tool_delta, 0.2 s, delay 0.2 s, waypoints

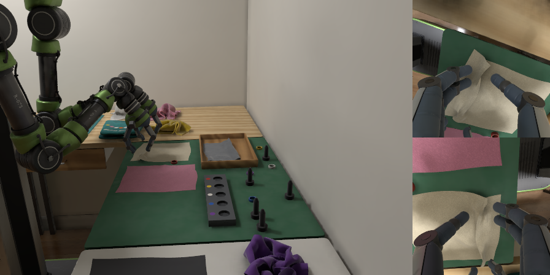R -259 464 1230, 1 100 0, -100 1 -1, 38, tips 0 -28 145, 12 27 147, -12 27 147. L -253 464 1374, 0 100 0, 96 0 29, 29, tips 0 24 146, 12 -22 147, -12 -22 147. Base. Camera 509, -1 33 94, 100 2 0

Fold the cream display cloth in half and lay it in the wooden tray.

R500504516503500500499t500500500i500500500m500499500 L501498516500500500499t500500500i500500500m500500500 B500500500
